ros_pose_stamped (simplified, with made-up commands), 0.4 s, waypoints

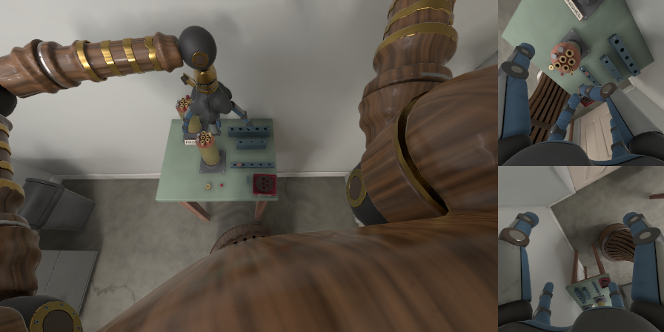R 108 -750 428, 0 0 -100, 0 100 0, 195, tips 0 -110 179, 109 0 179, 0 109 179, -109 0 179. L 512 -74 284, 0 0 -100, 95 -32 0, 6, tips 0 12 178, 116 0 177, 0 -14 178, -116 0 177. Base. Camera 93 -26 829, 39 -16 -91, -37 -93 0
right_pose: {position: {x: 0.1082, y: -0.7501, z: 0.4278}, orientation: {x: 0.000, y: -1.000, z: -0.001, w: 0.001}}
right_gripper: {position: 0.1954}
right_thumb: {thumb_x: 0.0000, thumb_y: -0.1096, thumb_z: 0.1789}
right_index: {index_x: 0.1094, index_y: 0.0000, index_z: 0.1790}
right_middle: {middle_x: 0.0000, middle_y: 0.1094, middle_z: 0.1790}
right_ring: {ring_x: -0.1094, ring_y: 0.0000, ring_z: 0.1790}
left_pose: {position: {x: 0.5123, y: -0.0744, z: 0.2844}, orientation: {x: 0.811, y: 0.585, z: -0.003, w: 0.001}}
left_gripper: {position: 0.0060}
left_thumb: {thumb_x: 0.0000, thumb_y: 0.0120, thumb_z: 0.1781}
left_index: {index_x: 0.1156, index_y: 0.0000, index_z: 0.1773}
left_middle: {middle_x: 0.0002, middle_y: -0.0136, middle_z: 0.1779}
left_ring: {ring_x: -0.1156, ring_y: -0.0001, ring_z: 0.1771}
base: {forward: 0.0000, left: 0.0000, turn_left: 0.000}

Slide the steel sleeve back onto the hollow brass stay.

right_pose: {position: {x: 0.1079, y: -0.7510, z: 0.4272}, orientation: {x: 0.000, y: -1.000, z: 0.000, w: 0.000}}
left_pose: {position: {x: 0.5320, y: -0.0414, z: 0.2904}, orientation: {x: 0.823, y: 0.567, z: -0.001, w: -0.001}}
left_gripper: {position: 0.0000}
left_thumb: {thumb_x: 0.0000, thumb_y: -0.0019, thumb_z: 0.1699}
left_index: {index_x: 0.1153, index_y: 0.0000, index_z: 0.1774}
left_middle: {middle_x: 0.0002, middle_y: 0.0060, middle_z: 0.1653}
left_ring: {ring_x: -0.1160, ring_y: -0.0001, ring_z: 0.1768}
base: {forward: 0.0000, left: -0.0001, turn_left: 0.000}
